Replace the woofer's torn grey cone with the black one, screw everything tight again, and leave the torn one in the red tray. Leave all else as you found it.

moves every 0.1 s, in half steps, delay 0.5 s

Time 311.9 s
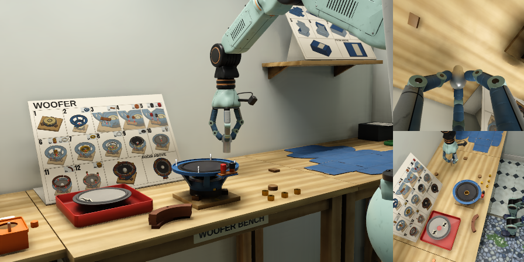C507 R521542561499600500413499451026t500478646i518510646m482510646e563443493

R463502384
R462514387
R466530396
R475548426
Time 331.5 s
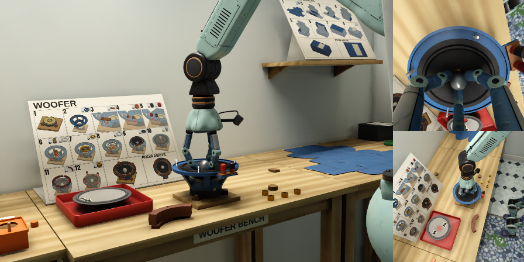C507 R502555504500600500449500414026t500479646i518510646m482511646e551428469

R500500500500604500500
R500500500500604500500
R500500500501604502500
R500500500501604502500
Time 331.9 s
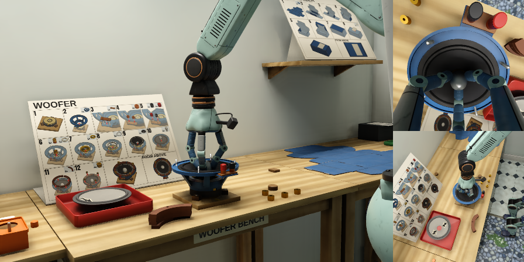C507 R503555504500600500403500476026t500479646i518510646m482511646e551428469

R500500500500602500500
R500500500500602500500
R500500500501604502500
R500500500501602502500
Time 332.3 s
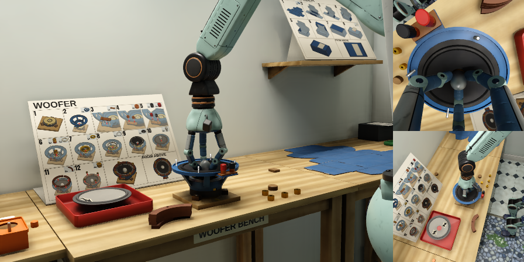C507 R503555504500600500414500552026t500479646i518510646m482511646e551428469

R500500500498604501500i487493493m512490493
R500500500498604501500
R500500500500604500500
R500500500500604500500
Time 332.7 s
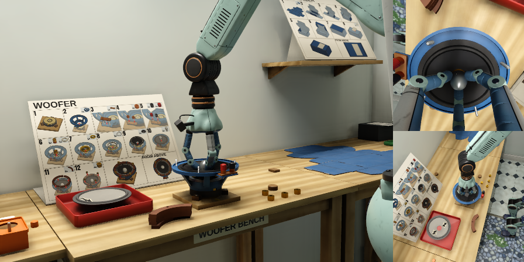C507 R503555504500600500476500597026t500479646i518510646m482511646e551428469

R500500500500602500500
R500500500500604500500
R500500500500604500500
R500500500500604500500
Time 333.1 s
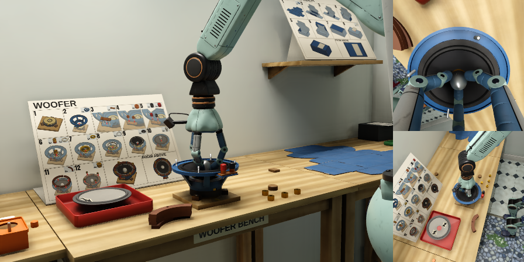C507 R503555504500600500552500586026t500479646i518510646m482511646e552428469

R500498500500596500500
R500498500500558500500
R500500500502522499500
hold
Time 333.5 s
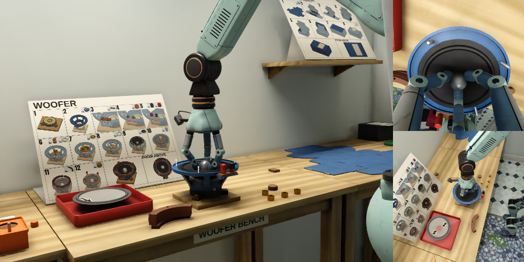C507 R502555504500600500597500524026t500479646i518510646m482510646e551428469

hold
Rt500508497i490495496m509493495
Rt500503499i497498499m503497499
Rt500499500i501501500m499500500
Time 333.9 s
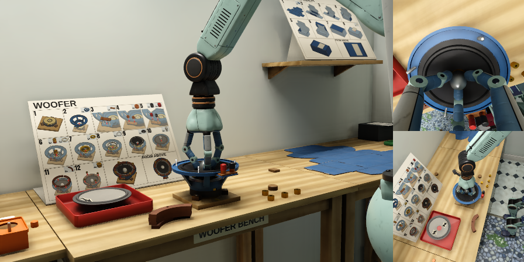C507 R502555504500600500592500460026t500479646i518510646m482510646e552428469

Rt500497500i503501500m497501500
Rt500495500i504502500m496502500
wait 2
Ri502501500m499501500
R500500500500492500500
R500500500500456500500i501501500
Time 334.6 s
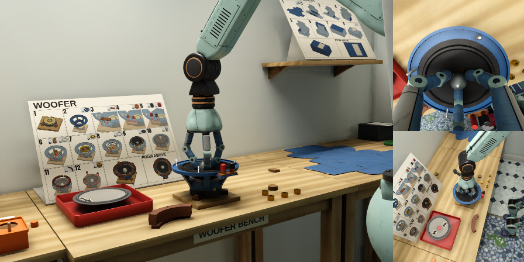C507 R502555504500600500591500459030t500477647i520511646m480511647e551428469

R500500500500418500500
R500500500500400500500
R500500500500396500500
R500500500499396498500
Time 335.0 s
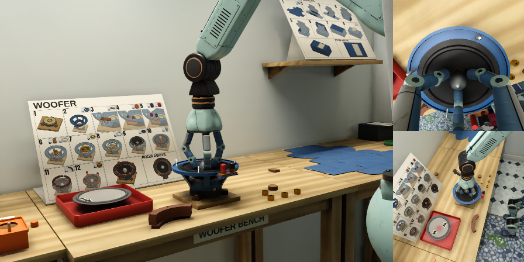C507 R503555504500600500591500459037t500473647i523513646m477513647e551428469

R502500499499398498500
R500500500500398500500
R500500500500398500500
R500500500500398500500
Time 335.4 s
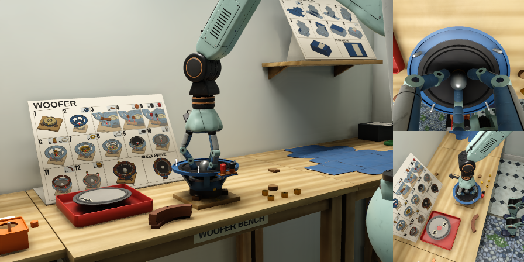C507 R502555504500600500600500510038t500473647i524514646m477513647e551428469

R500500500500396500500
R500500500500398500500
R500500500500396500500
R500500500499398498500
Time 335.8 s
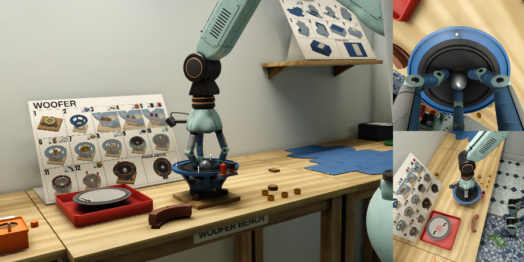C507 R503555504500600500563500578038t500473647i524514647m477513647e551428469

R500500500499398498500
R500500500500398500500
R500500500500396500500
R500500500500396500500
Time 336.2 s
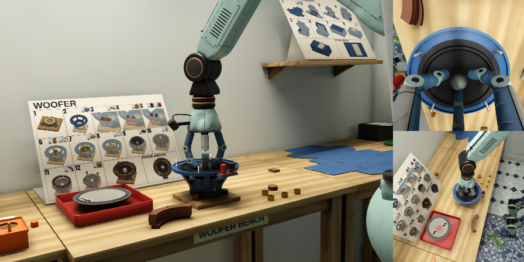C507 R503555504500600500489500599038t500473647i524514647m477513647e552428469

R500500500500396500500
R500500500500398500500
R500500500502398499500
R500500500502396499500
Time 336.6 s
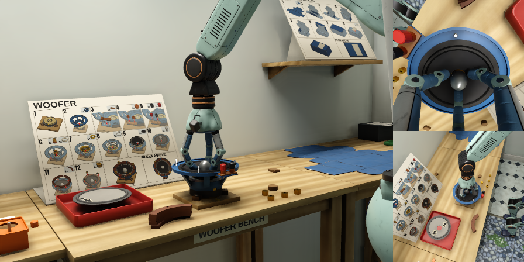C507 R503555504500600500423500564038t500473647i524514647m477513647e552428469

R500500500500398500500
R500500500500398500500
R500500500500398500500
R500500500502396499500
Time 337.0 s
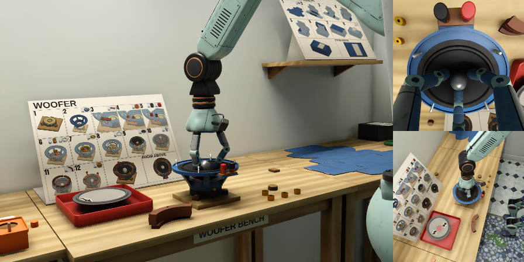C507 R503555504500600500401500490038t500473647i524514647m477513647e552428469

R500500500502396499500
R500500500499396498500
R500500500499398498500
R500500500500398500500
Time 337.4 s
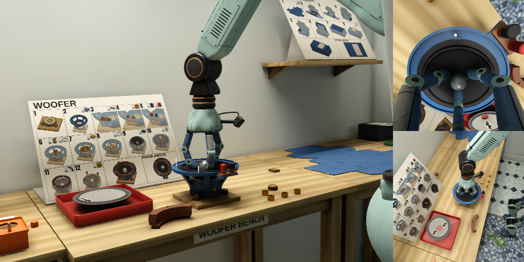C507 R503555504500600500437500422038t500473647i524514647m477513647e552428469

R500500500500404500500
R500500500500442500500
hold
hold
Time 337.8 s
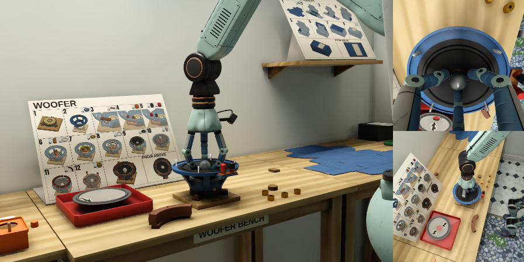C507 R503555504500600500511500401038t500473647i524514647m477513647e551428469

hold
Rt500505500i496498500m504498500
hold
Rt500505500i496498500m504498500
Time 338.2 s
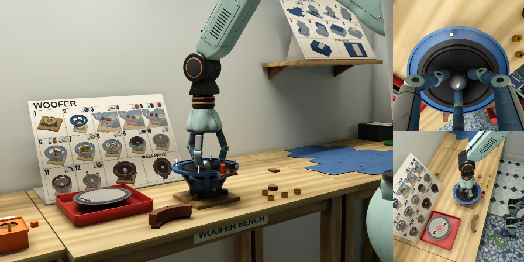C507 R503555504500600500569500427038t500473647i524514647m477513647e551428469

Rt500505500i496497500m505497500
Rt500500499i496497500
Rt500502499i499499499m501499499
Rt500506498i494497497m506497497
Rt500511496i489494494m511494494
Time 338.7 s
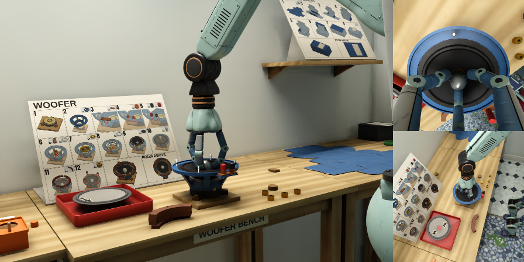C507 R503555504500600500569500428032t500476647i521512647m479512647e551428469

Rt500513495i486492493m514492493
hold
R500498500500522500500
R500498500500564500500
R500500500500594500500i487493494
R502500499500602500500
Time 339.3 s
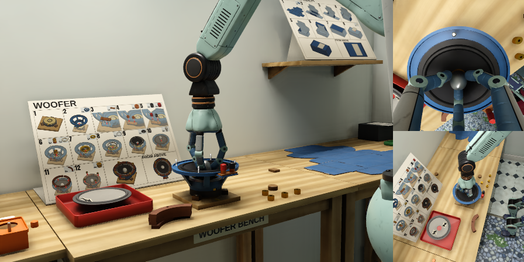C507 R502555504500600500569500428026t500479647i519511646m482510646e551428469

R502498499500604500500
R500500500500604500500
R500500500500602500500
R500498500500602500500
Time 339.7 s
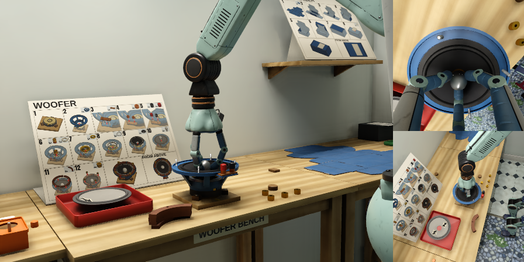C507 R502555504500600500543500410026t500479647i518510646m482511646e551428469

R500500500500604500500
R500500500500604500500
R500498500501604502500
R500500500501602502500
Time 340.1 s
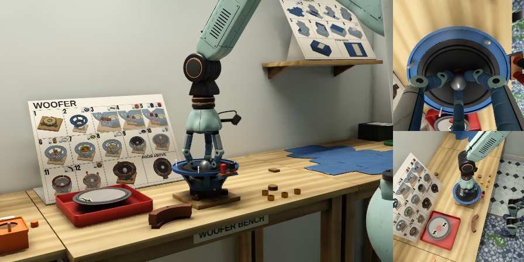C507 R503555504500600500466500406026t500479647i518510646m482511646e551428469

R500500500500602500500
R500498500498602501500
R500500500498604501500m512491494
R500500500500604500500
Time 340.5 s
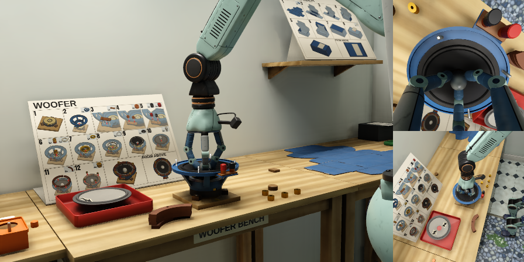C507 R503555504500600500409500458026t500479646i518510646m482511646e551428469

R500498500500604500500
R500500500500602500500
R500500500501604502500
R500498500501602502500
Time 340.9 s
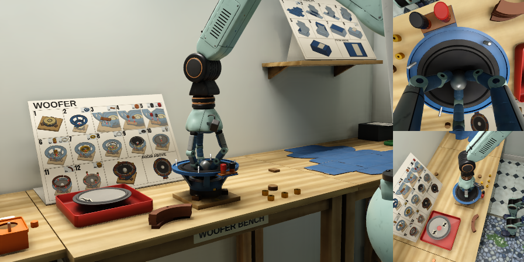C507 R503555504500600500406500533026t500479646i519510646m482511646e551428469

R500500500500602500500
R500500500500604500500
R502500499500604500500
R502500499500604500500
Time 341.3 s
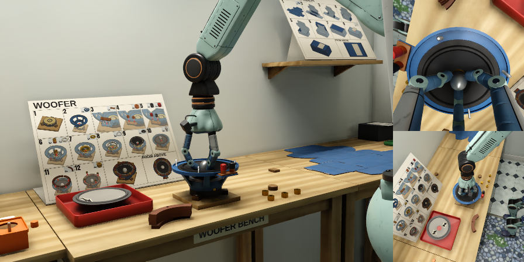C507 R502555504500600500458500591026t500479646i518511646m482510646e551428469

R500500500500604500500
R500500500501604502500
R502498499501604502500
R502500499500602500500
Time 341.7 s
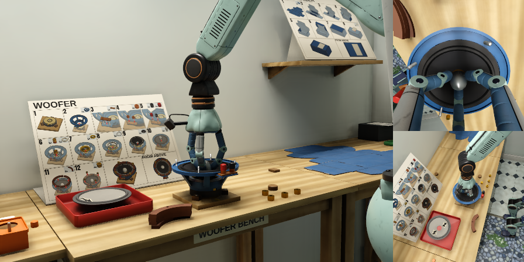C507 R502555504500600500534500594026t500479646i518511646m482511646e551428469

R500500500500602500500
R500498500500602500500
R500500500500578500500
R500500500500536500500
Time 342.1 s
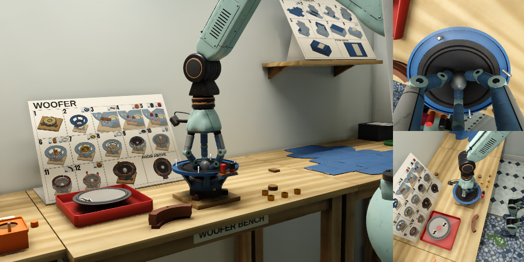C507 R502555504500600500591500542026t500479647i519510646m482510646e551428469

R502498499500510500500
Ri486494493m511490493
hold
Rt500506498i493497497m506495497
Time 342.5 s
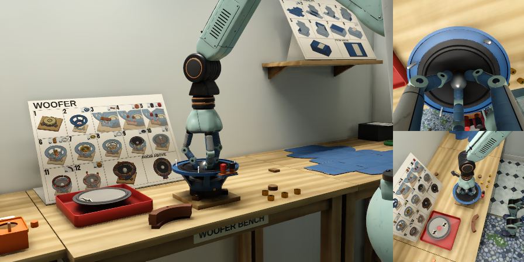C507 R502555504500600500595500468026t500479647i519510646m482510646e551428469

Rt500501500i501500500m500501500
Rt500498500i502501500m499502500
R500500500t500496500i504502500m497503500
Rt500495499i505503500m495503500
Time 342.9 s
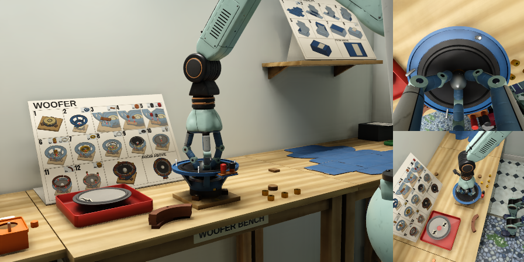C507 R503555504500600500591500459026t500479647i518510646m482510646e551428469

Ri504502500
Ri502501500
hold
R500500500500476500500
R500500500500432500500
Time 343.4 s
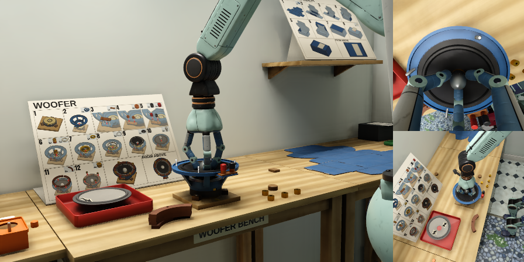C507 R503555504500600500591500459031t500476647i520512646m480512646e551428469

R500500500500402500500
R500500500500394500500
R500500500500394500500
R500500500500394500500
